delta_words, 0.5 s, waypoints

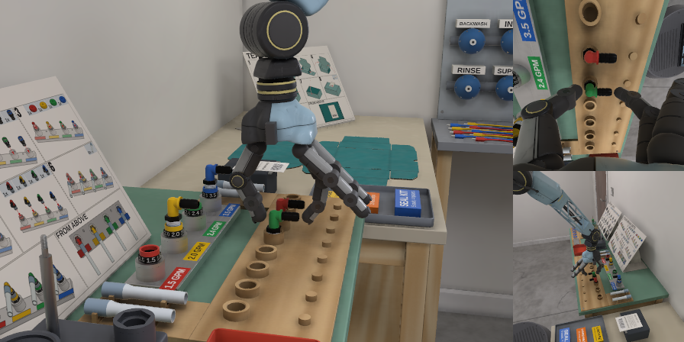R 43 320 894, 6 100 -1, 97 -7 -23, 57, tips 0 -41 176, 30 123 158, 0 39 178, -30 125 157. Camera 375, 0 28 96, 100 0 0

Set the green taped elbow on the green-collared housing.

R right 0 close 26t500509500i500502499m500492500r500500500
